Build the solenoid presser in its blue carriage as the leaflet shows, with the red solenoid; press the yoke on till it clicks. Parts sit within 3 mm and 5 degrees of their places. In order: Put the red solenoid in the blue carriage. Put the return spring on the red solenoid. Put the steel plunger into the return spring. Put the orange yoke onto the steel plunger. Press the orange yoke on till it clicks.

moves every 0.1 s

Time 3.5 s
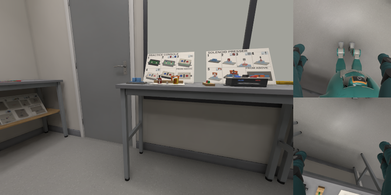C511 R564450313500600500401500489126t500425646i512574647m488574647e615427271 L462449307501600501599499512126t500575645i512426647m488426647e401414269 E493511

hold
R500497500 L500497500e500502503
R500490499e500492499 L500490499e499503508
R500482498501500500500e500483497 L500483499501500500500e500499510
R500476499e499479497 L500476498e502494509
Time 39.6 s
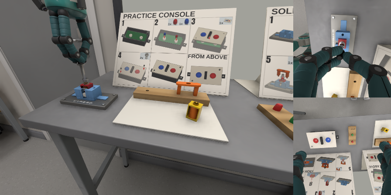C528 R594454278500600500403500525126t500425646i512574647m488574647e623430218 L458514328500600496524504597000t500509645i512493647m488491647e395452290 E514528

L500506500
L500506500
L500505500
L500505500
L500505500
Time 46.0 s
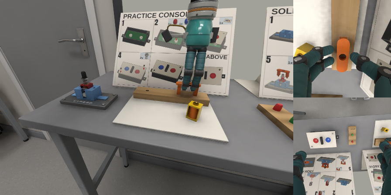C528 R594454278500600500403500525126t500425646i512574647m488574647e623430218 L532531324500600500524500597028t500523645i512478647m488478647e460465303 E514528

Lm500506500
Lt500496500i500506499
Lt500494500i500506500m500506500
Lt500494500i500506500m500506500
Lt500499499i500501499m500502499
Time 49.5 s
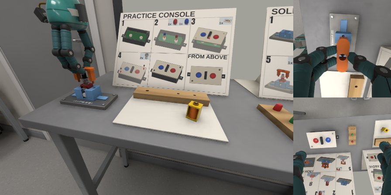C528 R594454278500600500403500525126t500425646i512574647m488574647e623430218 L458520327500600499524501597016t500517645i512485646m488485647e394454290 E514528

hold
hold
L500501500499500500500
L499502500498501499500
L499504500
L500504500
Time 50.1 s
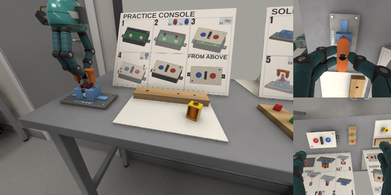C528 R594454278500600500403500525126t500425646i512574647m488574647e623430218 L458521327501600497525503597016t500517645i512485646m488485647e393455290 E514528

L500505500
L500505500
L500505500
L500505500
L500505500
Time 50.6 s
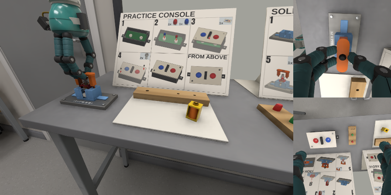C528 R594454278500600500403500525126t500425646i512574647m488574647e623430218 L458524327501600497525503597016t500517645i512485646m488485647e394456290 E514528

L500505500
L500504500
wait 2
Lt500492497i500507498m500508497
Lt500497499i500502499m500503499
Lt500501500i500499500m500499500
Lt500502500i500498500m500498500
Lt500503500i500497500m500496500
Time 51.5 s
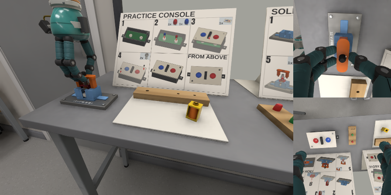C528 R594454278500600500403500525126t500425646i512574647m488574647e623430218 L458526327501600497525503597019t500519645i512483647m488483647e394457290 E514528

Lt500503500i500497500
hold
Lt500501500m500498500
L500499500t500499500m500499500
L501495500501499500500
L501491500503499501500t500496500i500504500m500506500
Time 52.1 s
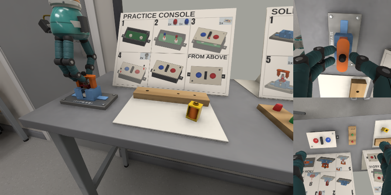C528 R594454278500600500403500525126t500425646i512574647m488574647e623430218 L458525327501600498524502597024t500521645i512480647m488480647e394457290 E514528

L500490501t500495500i500505500
L500492503t500495500i500505500m500506499
L500495502t500495500i500505500m500505499
Lt500497499i500502499
Lt500489496i500509497m500510497
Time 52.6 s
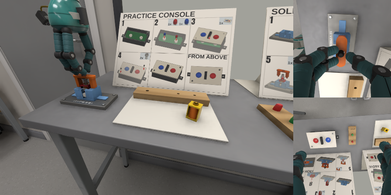C528 R594454278500600500403500525126t500425646i512574647m488574647e623430218 L458521328500600500524500597011t500515645i512486647m488487646e394455290 E514528

Lt500498499i500502499m500501499
Lt500494498i500505499m500504499
L500501501t500503503i500499502m500497502
Lt500498500i500501500m500502500
L500501500t500504502i500498501m500498501
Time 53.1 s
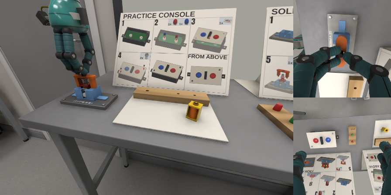C528 R594454278500600500403500525126t500425646i512574647m488574647e623430218 L458522328500600500524500597003t500510644i512490646m488490646e394455290 E514528

L500503499t500502501
L500506500
L500507500
L500509500
L500511501
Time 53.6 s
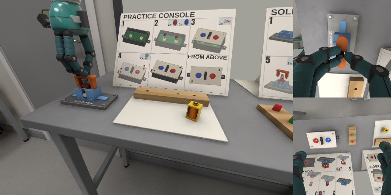C528 R594454278500600500403500525126t500425646i512574647m488574647e623430218 L458523328500600500524500597005t500512646i512490645m488491645e394456290 E514528

L500512501i500499502m500498502
L500512501
Li500498503m500497503
hold
Lt500499499i500497503m500496503
L500511502i500497503m500496503
L500505502
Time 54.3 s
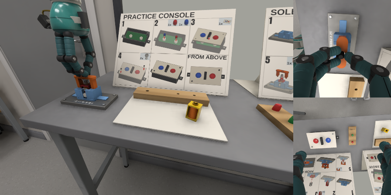C528 R594454278500600500403500525126t500425646i512574647m488574647e623430218 L458523328500600500524500597005t500512645i512490645m488491645e394456291 E514528

L500500501t500504500i500491504m500490504
L500498499t500510500i500484503m500483503
L499497497i500483502m500482502
L499498497i500486500m500486500
L500499499i500499498m500499498
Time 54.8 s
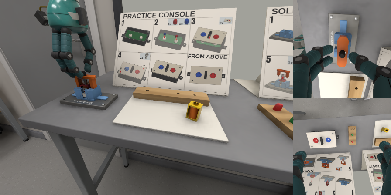C528 R594454278500600500403500525126t500425646i512574647m488574647e623430218 L458522327500600500524500597030t500521645i512474649m488474649e393455290 E514528

L500504500i500504498m500505498
L500509500
L500510500i500503499
L500509500
L500506500
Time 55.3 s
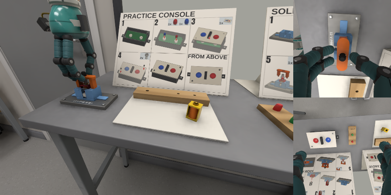C528 R594454278500600500403500525126t500425646i512574647m488574647e623430218 L458525327500600500524500597027t500522645i512478647m488478647e393457290 E514528

hold
hold
Lt500497500i500504500m500505500
Lt500496500
Lt500496500i500505500m500505500
Lt500496500i500505500m500506500
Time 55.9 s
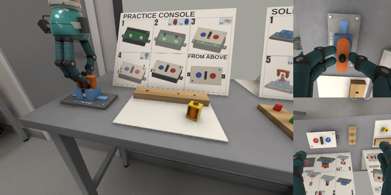C528 R594454278500600500403500525126t500425646i512574647m488574647e623430218 L458526327500600500524500597020t500519645i512482646m488483647e393457290 E514528

Lt500501500i500505500m500506500
Lt500499500i500501500m500501499
Lt500496498i500502499m500503498
Lt500490497i500505498m500506497
Lt500488496i500507497m500508497
L500499500
L500498500i500508497m500509497
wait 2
Lt500495499i500504499m500505499
Lt500499500i500501500m500501500
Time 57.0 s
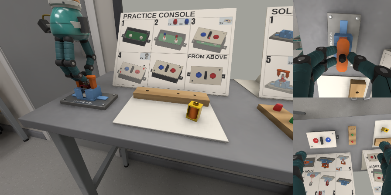C528 R594454278500600500403500525126t500425646i512574647m488574647e623430218 L458526327500600500524500597016t500517645i512484646m488484647e393457290 E514528

L500495500t500501500i500498500m500498500
L500490500t500500499i500500499m500500499
L500484500t500501499i500499499m500499499
L500478499t500505500i500495500m500495500e501488498
L499469497t500514500i500486500m500486500
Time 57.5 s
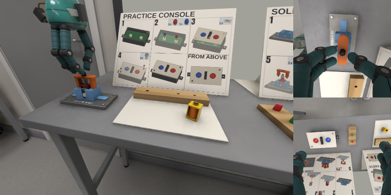C528 R594454278500600500403500525126t500425646i512574647m488574647e623430218 L458520327500600500524500597018t500519645i512483646m488483646e393454289 E514528

L498462492t500520500i500480500m500480500
L496461483t500516500i500483500
L493464475
L493472472
L494480473
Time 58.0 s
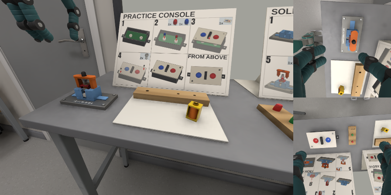C528 R594454278500600500403500525126t500425646i512574647m488574647e623430218 L455499317500600500524500597059t500538645i512463646m488463646e388446283 E514528

L495488479
L496492486
L498497493
hold
L500500500
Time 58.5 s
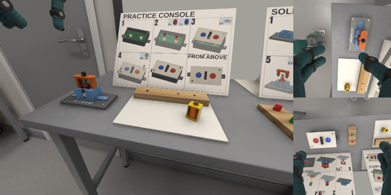C528 R594454278500600500403500525126t500425646i512574647m488574647e623430218 L453495310500600500524500597059t500539645i512462646m488462646e385444279 E514528

hold
hold
hold
hold
hold
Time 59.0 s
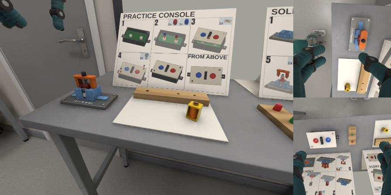C528 R594454278500600500403500525126t500425646i512574647m488574647e623430218 L453495310500600500524500597059t500539645i512462646m488462646e385444279 E514528

hold
hold
hold
hold
hold
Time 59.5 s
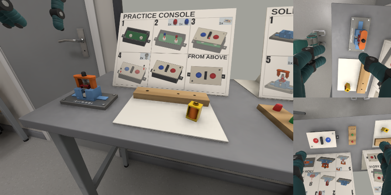C528 R594454278500600500403500525126t500425646i512574647m488574647e623430218 L453495310500600500524500597059t500539645i512462646m488462646e385444279 E514528

done
